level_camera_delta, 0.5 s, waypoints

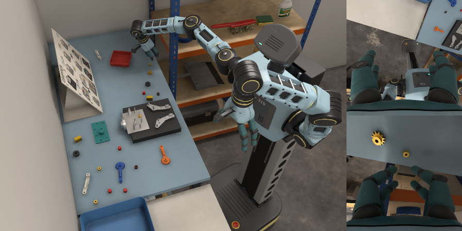R -88 1301 1558, 32 93 19, -54 2 84, 27, tips 19 -22 131, 19 21 131, -19 22 131, -19 -22 131. L 205 843 664, 0 100 0, -56 0 83, 112, tips 19 66 131, 19 -66 131, -19 -66 131, -19 66 131. Base. Camera 1375, 2 76 65, 100 -2 0

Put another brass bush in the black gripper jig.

R497547506501498501500i500499500m500499500r500500500 L501500500500500500500 B500500500
